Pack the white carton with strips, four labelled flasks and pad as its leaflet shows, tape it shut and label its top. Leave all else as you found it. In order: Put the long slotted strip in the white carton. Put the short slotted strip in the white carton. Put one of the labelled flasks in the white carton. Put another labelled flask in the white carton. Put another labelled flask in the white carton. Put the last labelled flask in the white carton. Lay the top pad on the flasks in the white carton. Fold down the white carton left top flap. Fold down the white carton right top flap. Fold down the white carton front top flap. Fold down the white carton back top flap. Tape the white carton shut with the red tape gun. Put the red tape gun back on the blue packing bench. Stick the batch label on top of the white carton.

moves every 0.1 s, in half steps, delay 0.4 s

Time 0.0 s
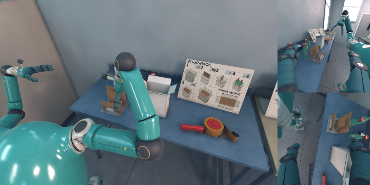C540 R470609377473591533515470594126t500425646i512574647m488574647e504611311 L348607432599507489489496401126t500575645i512426647m488426647e282671406

hold
R501494498 L501494498
R499482497e510492512 L501480498502500501500e488476493
R500466496502500501500e516480515 L500462496e482454487
R500450496e513464511 L500446496503500499500e484440485
R500444496503500499500e509456510 L500442496e488436487
R499450497e507454503 L500448496502500501500e492440486
R501458498e505454491 L499456497e496446481
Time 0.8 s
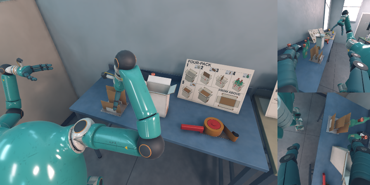C540 R470606376473590533515470594126t500425646i512574647m488574647e505611312 L348604432599508489489497401126t500575645i512426647m488426647e281669406

R501460498e503452486 L501460498e497448480
R501458498e504450484 L501456498e498446478
R500460500500500500500e504448484 L501460498e500448477
R499462502e503444480 L499464502e502448473
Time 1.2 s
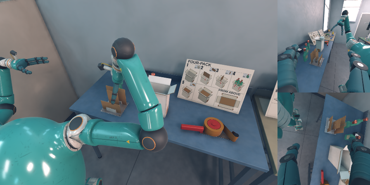C540 R470595375473590535515468594126t500425646i512574647m488574647e507602314 L347592431599508489489499401126t500575645i512426647m488426647e278655403

R498470506e502442477 L500476506e501452468
R498486510496500499500e500450477 L500494511496500500500e501464468
R500500511496500500500e498468489 L500510511e499486480
R501506509 L499512508
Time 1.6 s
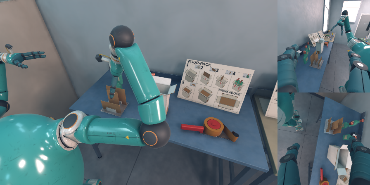C540 R470586375473590535515468594126t500425646i512574647m488574647e508591311 L348582430599507489489499401126t500575645i512426647m488426647e278644399

R499502504500500500500
hold
hold
L501496498500500500500
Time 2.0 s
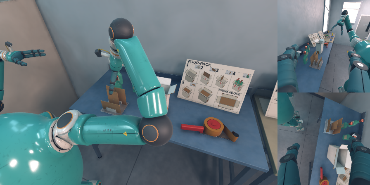C540 R470584377473591532515471594126t500425646i512574647m488574647e508580307 L348582432599507489489496401126t500575645i512426647m488426647e278636393

hold
hold
hold
R501498498
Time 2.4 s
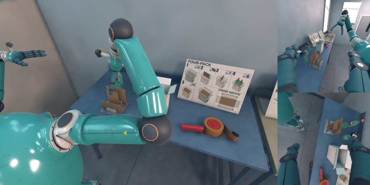C540 R470584377473591533515471594126t500425646i512574647m488574647e508581307 L347582432599507489489496401126t500575645i512426647m488426647e278637393

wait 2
B501498498
B503494496
B504489493
B506486491
B507482488
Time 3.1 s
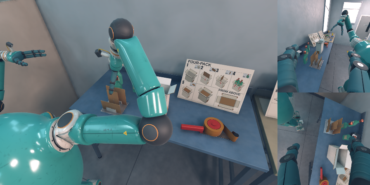C540 R470584377473591533515470594126t500425646i512574647m488574647e508581307 L348582432599507489489496401126t500575645i512426647m488426647e278636393

B509479486
B510476484
B511473481
B512469479
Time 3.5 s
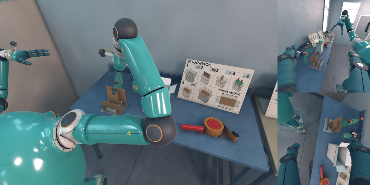C540 R475584377474591533517470594126t500425646i512574647m488574647e511581306 L354582434599507487487496401126t500575645i512426647m488426647e283636397

B513467478
B514466477
B515464476
B515463475
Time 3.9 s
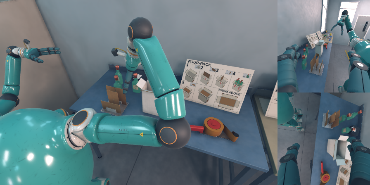C540 R488584376475591535521470593126t500425646i512574647m488574647e521581304 L369582440598507482482496402126t500575645i512426647m488426647e297636405

B516461474
B516461474
B516461474
B515461473
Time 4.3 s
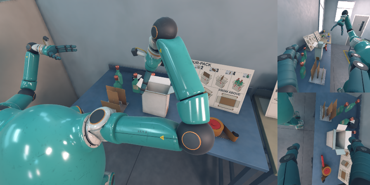C540 R506584374478591536528470591126t500425646i512574647m488574647e534581300 L392582446597507475476496403126t500575645i512426647m488426647e318636416

B515462474
B515462475
B515463476
L500500500 B514466477
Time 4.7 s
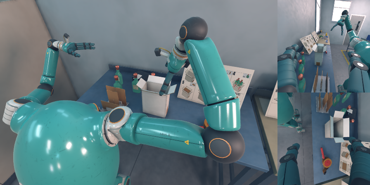C540 R527584370481591538535470589126t500425646i512574647m488574647e549581294 L419582451594507468468496405126t500575645i512426647m488426647e343636427

B513468478
B512471480
B511473482
B510476484
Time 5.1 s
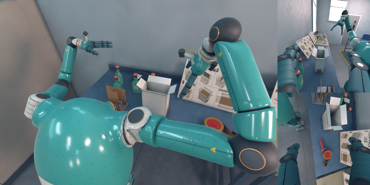C540 R547584365483590539541470586126t500425646i512574647m488574647e563581287 L446582453592507461461496408126t500575645i512426647m488426647e368636436

B508479486
B507483488
B506487491
B504490494
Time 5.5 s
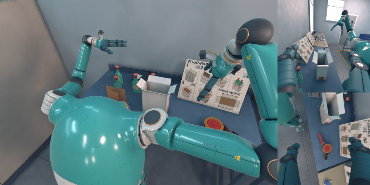C540 R563584360486590540547470583126t500425646i512574647m488574647e574581281 L467582454589507455455496411126t500575645i512426647m488426647e388636441

B502494496
hold
hold
hold
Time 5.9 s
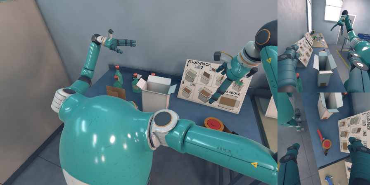C540 R572584356487590541550470582126t500425646i512574647m488574647e580581277 L480582454587507452452496412126t500575645i512426647m488426647e400636444

hold
hold
hold
hold
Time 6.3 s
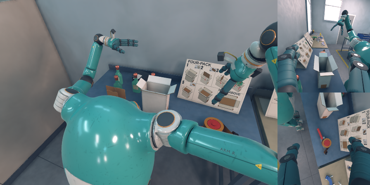C540 R573584355488590541550470581126t500425646i512574647m488574647e581581276 L482582453587507451451496413126t500575645i512426647m488426647e402636444

R500502504501500503500t500501500i500499500m500499500 L498504499501500503500t500499500i500501500m500501500
R506510530503504510500t500509500i500491500m500491500 L488520498506500513500t500491500i500509500m500509500
R513520561507510520500t500512500i500488500m500488500 L476538495512500526500t500488500i500512500m500512500
R517528586511514528500t500511500i500489500m500489500 L466558493517498539500t500489500i500511500m500511500
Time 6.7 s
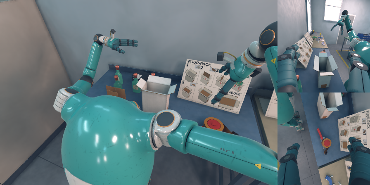C540 R573584355488590541550470581126t500425646i512574647m488574647e581581276 L482582454587507451451496413126t500575645i512426647m488426647e402636444

R519532597511516532500t500508499i500490499m500490499 L458572493522498549500t500491500i500511500m500511500
R521534602512516535500t500507500i500489500m500489500 L455580489524498554500t500493500i500511500m500511500
R520536604514516535500t500506500i500489500m500489500 L455580489526498555500t500494500i500511500m500511500e445456494
R520536604514516535500t500506500i500488500m500488500 L455580489526498555500t500494500i500511500m500511500e439448492
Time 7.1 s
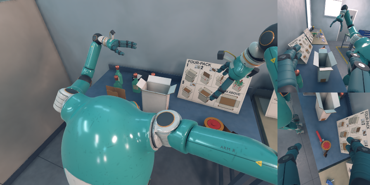C540 R575586362482588544555472579116t500433646i512566647m488566647e582580278 L479586453586518452452496412116t500568646i512434647m488434647e399635445

R521536602512516535500t500507500i500489500m500489500 L455580489524498554500t500494500i500511500m500511500e436436488
R520536604512516535500t500508500i500489500m500489500 L457582490524498556500t500493500i500511500m500511500e441430486
R519534601515518534500t500508500i500488500m500488500 L457580490524500554500t500492500i500511500m500511500e460438487
R517530590512516530500t500508500i500488500m500488500 L459580489525500552500t500491500i500512500m500512500e474448490
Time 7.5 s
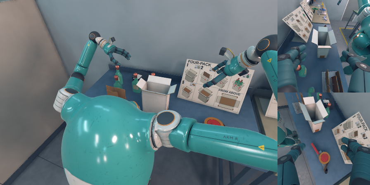C540 R579593383467577554569481569094t500442646i512553647m488553647e587579285 L470604452573556461456495410094t500558646i512447647m488447647e387627444

R515526574510512525500t500509500i500495500m500495500 L459580489523498552500t500491500i500512500m500512500e483452494
R507516543506508513500t500509500i500495500m500495500 L465568491520498544500t500491500i500512500m500512500e493462497
Rt500509500i500497500m500497500 L472550494515498534500t500491500i500513500m500513500e501470498
R500498500502500501500t500501500 L485528494510500519500t500489500i500513500m500513500e502482501
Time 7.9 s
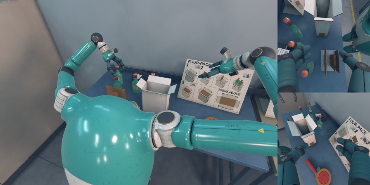C540 R584600405457562566581493559073t500450646i512540647m488540647e593580297 L459622450544586475459495409074t500550646i512459647m488459647e375614441

Rt500509498i500491498m500491498 Lt500488500i500511500m500511500e502492501
R500502500500500500500t500505500i500499500m500499500 Lt500487500i500506500m500506500
Rt500505500 Lt500487499i500504499m500504499
Rt500504500i500499500m500499500 Lt500496499
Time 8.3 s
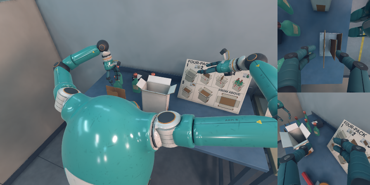C540 R586603416455553571584500554055t500461646i512533647m488533647e595582303 L451637449515598490462496408049t500540646i512473647m488473647e373606441

Rt500501500i500502500m500502500 Lt500493498i500507498m500507498
Lt500499500i500501500m500501500
Lt500496500
Lt500497501
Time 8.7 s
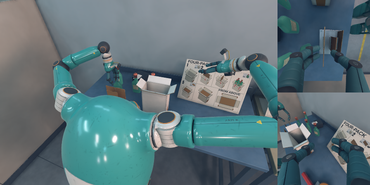C540 R586603416454553571584500554045t500467645i512529647m488529647e595582303 L450638449512599492462497408025t500525646i512483647m488483647e373605440

R500500500 L498520499t500497499i500502499m500502499
L496550499499498502500t500490496i500508497m500508497
L499568497t500499500i500499500m500499500
L503566497500498500500
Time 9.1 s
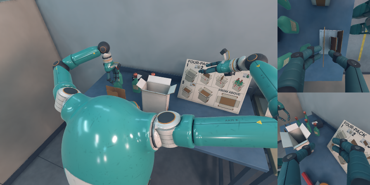C540 R586603416454553571584500554045t500468645i512531646m488531646e595582303 L450639449512599492462497408018t500521645i512486646m488486646e373605441

L503546497
L501520496i500497501m500497501
hold
hold
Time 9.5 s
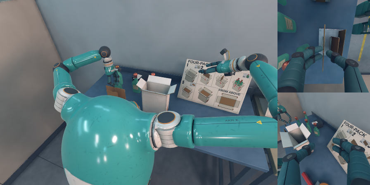C540 R586603416454553571584500554046t500468645i512531646m488531646e595582303 L450647448511599492462496407007t500514643i512489645m488489645e372609440

hold
Lt500496500i500504500m500504500
hold
Lt500496500i500504500m500504500
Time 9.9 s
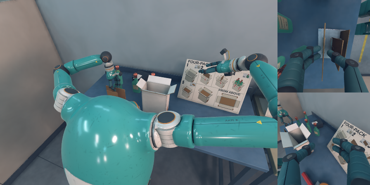C540 R586603416454553571584500554046t500468645i512531646m488531646e595582303 L450653448511599492463497407016t500517645i512484646m488484646e372612440

Lt500496500i500505500m500505500
Lt500496500
Lt500496500i500505500m500505500
Lt500496500i500505500m500505500
Lt500496500i500505500m500505500
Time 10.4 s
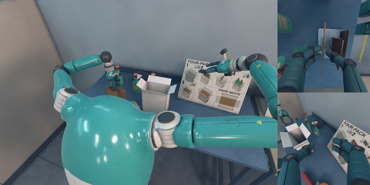C540 R586603416454553571584500554046t500468645i512531646m488531646e595582303 L450653448511599492463497407008t500513645i512488646m488488646e371612440

L500484500t500497499i500502499m500502499
L500458500t500491496i500506497m500506497
L504434501t500485492i500510494m500510494
L507424498500502500500i500511494m500511494
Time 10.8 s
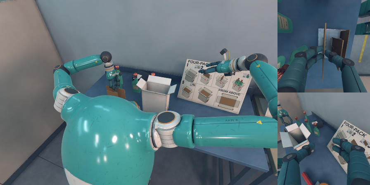C540 R586603416454553571584500554046t500468645i512531646m488531646e595582303 L450653448511599492463497407000t500510646i512492647m488492647e371612440

L517412494501506498500t500485492i500512495m500512495e524446511
L529404492503508499500e532430512
L536396490503510499500e541422511
L537396486503512499500e543420506
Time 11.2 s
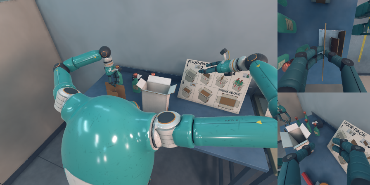C540 R586603416454553571584500554046t500468645i512531646m488531646e595582303 L451643448512599492463497407000t500508645i512493646m488493646e373608440

L539396487503510499500e544412497
L544396487503510499500e547414494
L549402484501510498500e553416490
L558408482503512499500e561420487
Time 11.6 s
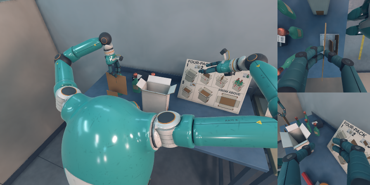C540 R586603416454553571584500554046t500468645i512531646m488531646e595582303 L457622446512599493457499410000t500508645i512494646m488494646e379595443

L571416478503510497500e571428487
L583432474503510497500e580436486
L594454472503510499500e590450487
L602468468503510499500e597464488
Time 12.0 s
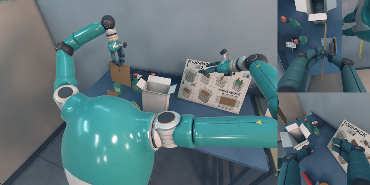C540 R586604416454553571584500554046t500468645i512531646m488531646e595582303 L466600442513599493450500413000t500508645i512494646m488494646e390576441

L605484465503510497500
L605496465503510497500
L607506466503510497500
L606516468503510497500
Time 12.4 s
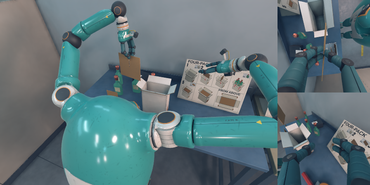C540 R586603416454553571584500554046t500468645i512531646m488531646e595582303 L485587436513599494444503417000t500508645i512494646m488494646e407562438

L597526471501510496500
L583530472501508498500
L557522481503506499500
L524510492
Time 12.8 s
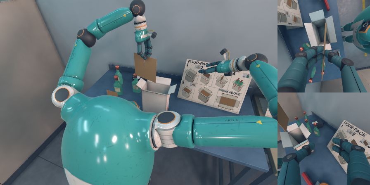C540 R586603416454553571584500554046t500468645i512531646m488531646e595582303 L508587428514599496438505422000t500508645i512494646m488494646e429559434

L503502499501500498500e497494497
L497500501
hold
hold
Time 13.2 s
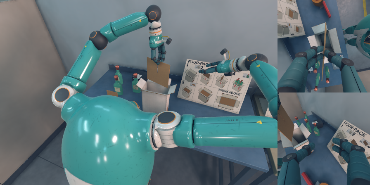C540 R586603416454553571584500554046t500468645i512531646m488531646e595582303 L523592423514599496434507426000t500508645i512494646m488494646e445561430

hold
L494526504
L490552509500498500500
L490574509500500500500
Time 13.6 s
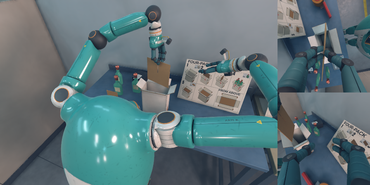C540 R586603416454553571584500554046t500468645i512531646m488531646e595581303 L523592423515599496434507425000t500508645i512494646m488494646e444561429

L495580507500504500500
L499586502500508500500
L500584500500510500500
L498586499500510500500
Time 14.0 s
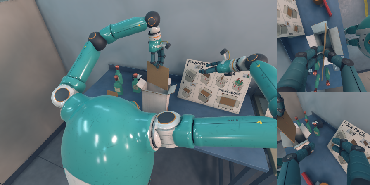C540 R586603416454553571584500554046t500468645i512531646m488531646e595581303 L522599424515599496434507425000t500508645i512494646m488494646e443563432

L500584500500510500500e495536518
L500578500500510500500
L501570498500512500500
L501562498501512498500
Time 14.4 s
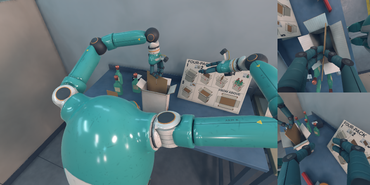C540 R586603416454553571584500554046t500468645i512531646m488531646e595581303 L521618425514599495430507429000t500508645i512494646m488494646e440572438

L500560500501510498500
L498550499500510500500
L500538500498508499500
L500520500500504500500
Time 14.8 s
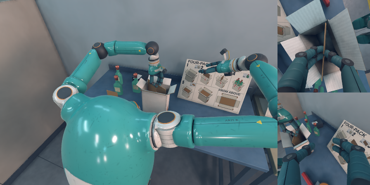C540 R586603416454553571584500554046t500468645i512531646m488531646e595582303 L521634425514599494424507435000t500508645i512494646m488494646e440580441

hold
hold
hold
Lt500489495i500509496m500509496
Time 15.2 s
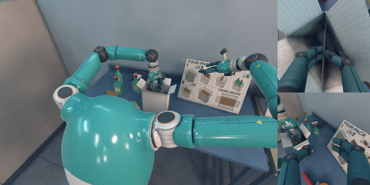C540 R586603416454553571584500554046t500468645i512531646m488531646e595582303 L521644425514599493420507440000t500508645i512494646m488494646e440587443

Lt500496499i500503499m500503499
Lt500501500i500499500m500499500
Lt500502500i500498500m500498500
Lt500503500i500497500m500497500
Lt500504500i500496500m500496500
